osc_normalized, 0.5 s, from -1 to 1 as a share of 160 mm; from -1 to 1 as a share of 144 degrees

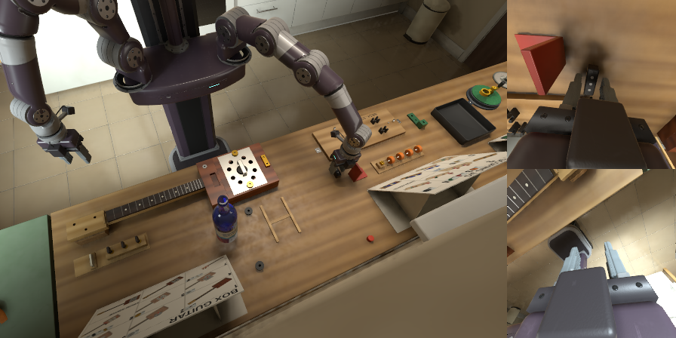R 250 -430 195, 0 0 -100, -35 -94 0, 48. L 543 440 28, -1 -1 -100, -13 -99 1, 36. Base. Camera 886 -131 948, -44 24 -86, 40 91 5

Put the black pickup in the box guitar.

[0.000, 0.000, 0.000, 0.000, 0.000, 0.000, -0.01, -0.002, -0.003, -0.001, 0.000, 0.000, 0.000, 0.99, 0.000, 0.000, 0.000]
